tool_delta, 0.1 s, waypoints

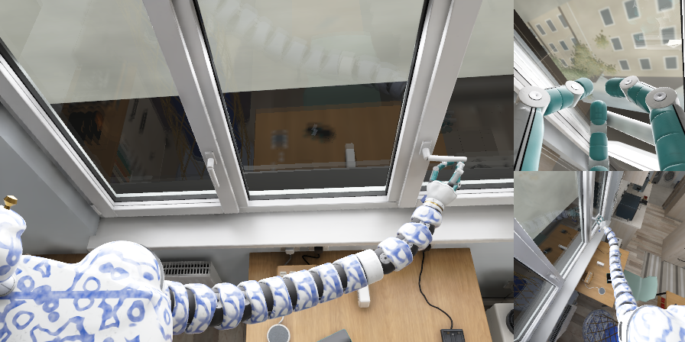R 475 1278 823, 57 -12 82, -54 -80 25, 17, tips 0 -16 146, 13 8 146, -16 8 147. Camera 2613, -10 83 55, 99 12 0

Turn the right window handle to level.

R484520518491497484526t500501500i500500500m474530505
